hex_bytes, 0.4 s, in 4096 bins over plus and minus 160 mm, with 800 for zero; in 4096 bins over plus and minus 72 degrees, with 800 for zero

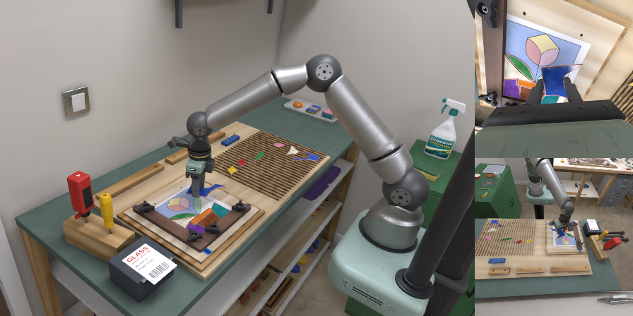R -67 667 915, 1 100 0, 22 0 97, 42. Base. Camera 762, 4 51 86, 100 -8 0

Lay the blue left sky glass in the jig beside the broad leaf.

B6555F8AF805806A43B5F800800800
